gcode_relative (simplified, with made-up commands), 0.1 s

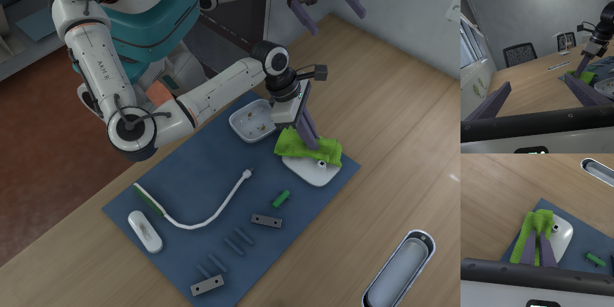R 567 -149 43, 49 5 -87, 10 -100 0, 9. L 507 156 158, 75 -65 -7, -66 -75 -8, 128. Base. Camera 625 -724 802, -24 50 -83, 90 43 0

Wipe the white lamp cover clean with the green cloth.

T1 G91 G1 X-8.6 Y-10.4 Z0.1 A0.0 B0.0 C0.0 S4.3
